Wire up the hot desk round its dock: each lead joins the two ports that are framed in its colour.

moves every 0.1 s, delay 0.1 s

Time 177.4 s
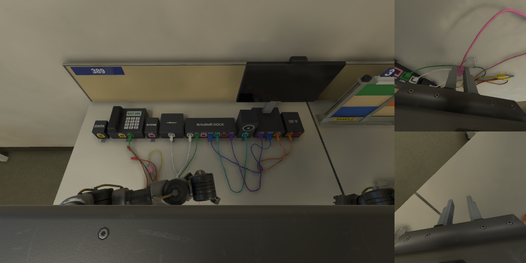C560 R635692270499600500409500541031e660573239 L495690302476593529421499439015e432639268 E500560

L520499557501530499500
L520500557501530499500
L519501557501529499500
L519504555500526499500
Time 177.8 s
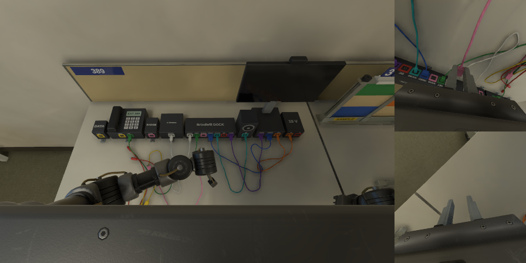C560 R635692270499600500409500541031e660573239 L503690325491592537403499477015e437636275 E500560

L517507551500521500500
L515513545501513500500e517485528
L511518537501506499500e517484527
L507520527500503499500
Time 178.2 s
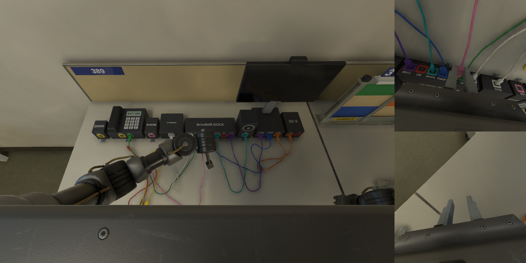C560 R635692270499600500409500541031e660573239 L509695344498592539400499497015e444630285 E500560

L504518517
L501512508
hold
hold
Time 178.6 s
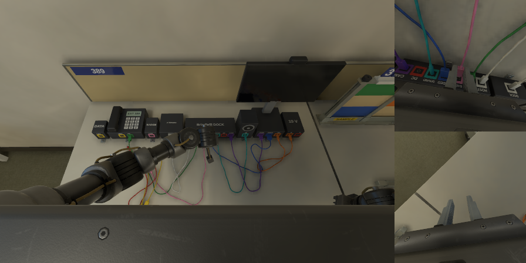C560 R635692270499600500409500541031e660573239 L510700349499592538400500499015e448628288 E500560

hold
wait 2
L500501502500499500500
L500501504499499500500
L500500506
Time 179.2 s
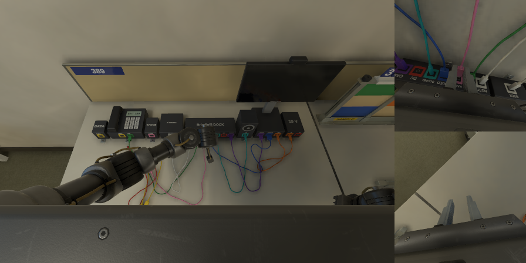C560 R635692270499600500409500541031e660573239 L510700350499593538400500498015e449628289 E500560

L500500506
L500500507
L500499508
L499499512
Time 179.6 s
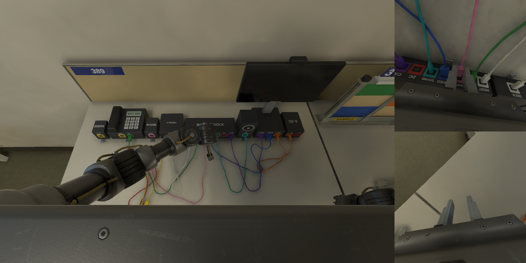C560 R635692270499600500409499541031e660573239 L510700352499593537400500498015e450627290 E500560

L500500515
L500500516
L500500515
L500500516
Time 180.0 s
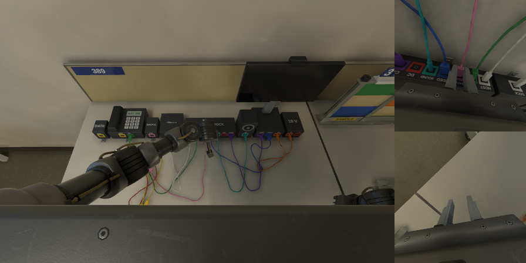C560 R635692270499600500409499541031e660573240 L510700355499594535400499499015e453625293 E500560

L500500515
L500500510
L500500505
L500500501
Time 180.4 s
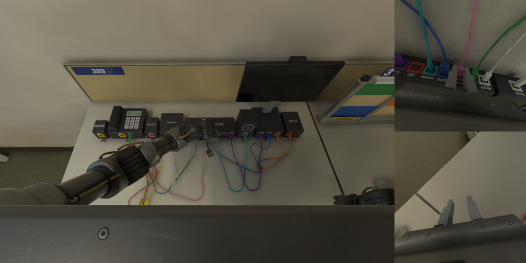C560 R635692270499600500409499541031e660573239 L510700354499593536400499498015e451626291 E500560

L500500499
L500500499
L500500499
hold
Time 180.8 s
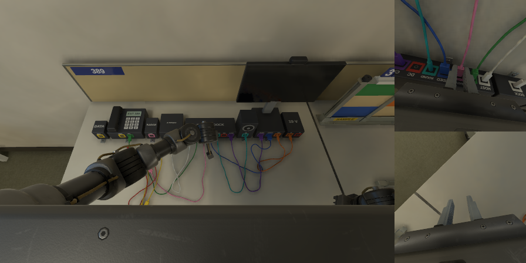C560 R635692270499600500409500541031e660573239 L510700353499593538400500498015e450626290 E500560

hold
L500500499500500500510
L500500499500500500508
hold
hold
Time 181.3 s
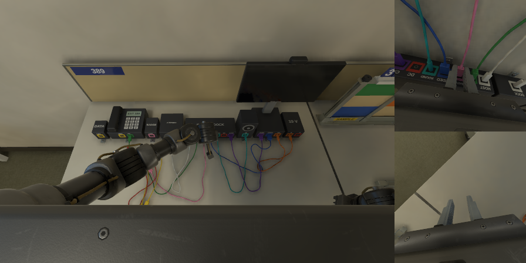C560 R635692270499600500409500541031e660573239 L510700353499593538400500498023e450626290 E500560

hold
hold
L499493497500500500493
L497482491500499500500
